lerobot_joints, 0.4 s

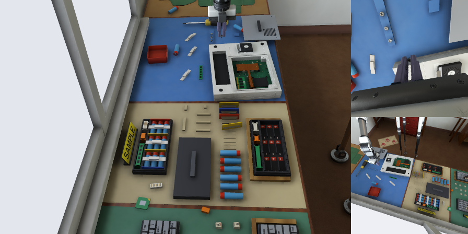R joints 56 102 -114 87 -75 68 -67, 785 -158 830, 0 0 -100, -100 -5 0, 8. Torso joints 638. Base. Camera 813 1228 1679, 11 -71 -69, -99 -7 -8
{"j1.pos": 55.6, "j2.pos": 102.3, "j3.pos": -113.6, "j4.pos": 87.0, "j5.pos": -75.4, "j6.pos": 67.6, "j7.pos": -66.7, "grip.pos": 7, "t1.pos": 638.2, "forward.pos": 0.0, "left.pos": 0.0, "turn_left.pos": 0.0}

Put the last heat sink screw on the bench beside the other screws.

{"j1.pos": 54.3, "j2.pos": 101.8, "j3.pos": -116.9, "j4.pos": 74.9, "j5.pos": -70.3, "j6.pos": 68.4, "j7.pos": -32.0, "grip.pos": 0, "t1.pos": 638.2, "forward.pos": 0.0, "left.pos": 0.0, "turn_left.pos": 0.0}
